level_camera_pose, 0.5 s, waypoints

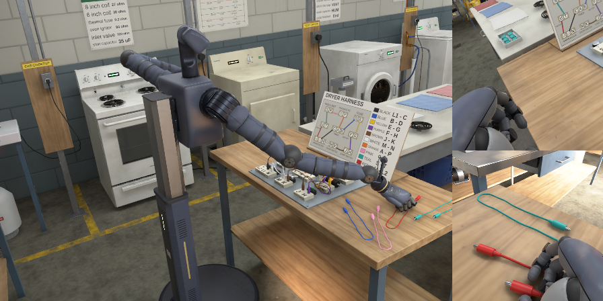R 650 876 1396, 35 86 38, 74 0 -67, 9, tips 18 30 106, 18 65 107, 6 43 74, -10 40 66, -22 39 59. L -159 594 2143, 12 94 -32, -94 0 -35, 14, tips 17 -27 106, 17 -67 108, 6 -44 74, -10 -40 66, -22 -39 60. Base. Camera 865, -3 38 92, 100 8 0
R662719599535586538574500433009t500500500i500500500m500500500r500500500l500500500 L460648786512594468406500465014t500500500i500500500m500500500r500500500l500500500 B500500500

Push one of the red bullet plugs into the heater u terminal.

R662720599534586539574501433002t500504500i501493500 Ll501500500
